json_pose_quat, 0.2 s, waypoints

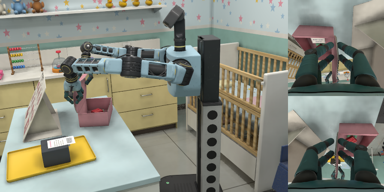R 632 -141 997, 8 42 -90, -100 2 -8, 8, tips 19 -12 131, 19 12 131, -19 13 131, -19 -13 131. L 626 172 995, 11 -42 -90, 99 10 8, 6, tips 19 9 132, 19 -13 131, -19 -13 131, -19 13 131. Base. Camera 246 1601 1481, 1 -95 -32, -100 1 -5
{"right": {"position": [0.632, -0.141, 0.997], "rotation": [0.183, -0.691, 0.689, 0.123], "gripper": 0.008, "thumb": [0.019, -0.012, 0.131], "index": [0.019, 0.012, 0.131], "middle": [-0.019, 0.013, 0.131], "ring": [-0.019, -0.013, 0.131]}, "left": {"position": [0.626, 0.172, 0.995], "rotation": [0.186, 0.662, 0.717, -0.119], "gripper": 0.006, "thumb": [0.019, 0.009, 0.132], "index": [0.019, -0.013, 0.131], "middle": [-0.019, -0.013, 0.131], "ring": [-0.019, 0.013, 0.131]}, "base": [0.000, 0.000, 0.000]}

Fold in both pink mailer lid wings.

{"right": {"gripper": 0.000, "thumb": [0.019, -0.006, 0.131], "index": [0.019, 0.008, 0.131], "middle": [-0.019, 0.008, 0.131], "ring": [-0.019, -0.008, 0.131]}, "left": {"position": [0.627, 0.173, 0.996], "gripper": 0.000, "thumb": [0.019, 0.007, 0.132], "index": [0.019, -0.008, 0.131], "middle": [-0.019, -0.008, 0.131], "ring": [-0.019, 0.008, 0.131]}, "base": [0.000, 0.000, 0.001]}
